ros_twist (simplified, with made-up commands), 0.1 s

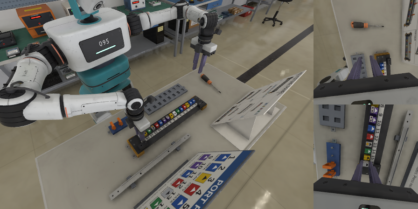R 454 -92 64, 0 0 -100, 99 -12 0, 21. L 421 392 182, 0 0 -100, 99 -12 0, 32. Base. Camera 750 -260 679, -47 45 -76, 70 71 -1

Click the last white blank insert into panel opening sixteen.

right_twist: {linear: {x: -0.002, y: 0.000, z: -0.044}, angular: {x: 0.00, y: 0.00, z: 0.00}}
right_gripper: {position: 0.000}
left_twist: {linear: {x: 0.000, y: 0.000, z: 0.000}, angular: {x: 0.00, y: 0.00, z: 0.00}}
left_gripper: {position: 0.032}
cmd_vel: {linear: {x: 0.000, y: 0.000}, angular: {z: 0.00}}
